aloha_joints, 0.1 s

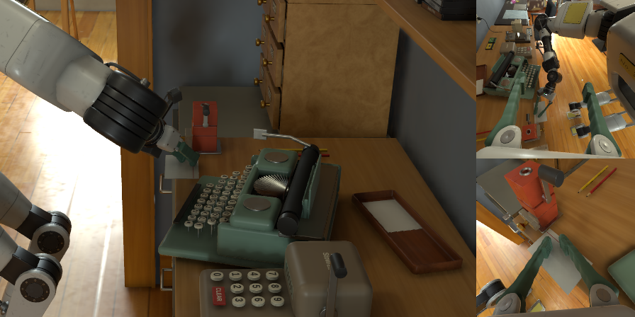R joints 108 42 -117 131 -2 -46 -101, 491 -51 19, 50 59 -63, 77 -64 0, 16. L joints 116 31 -42 121 -69 27 -93, 423 -13 408, -22 -84 -50, -96 28 -5, 124. Torso joints 328. Camera 462 -1666 750, 8 91 -41, 100 -7 3
[2.017, 0.538, -0.741, 2.103, -1.202, 0.467, -1.627, 1.00, 1.884, 0.735, -2.039, 2.279, -0.027, -0.800, -1.759, 0.13, 0.328]

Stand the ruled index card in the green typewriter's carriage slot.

[2.017, 0.538, -0.741, 2.102, -1.203, 0.467, -1.628, 1.00, 1.882, 0.733, -2.042, 2.275, -0.034, -0.796, -1.753, 0.13, 0.328]
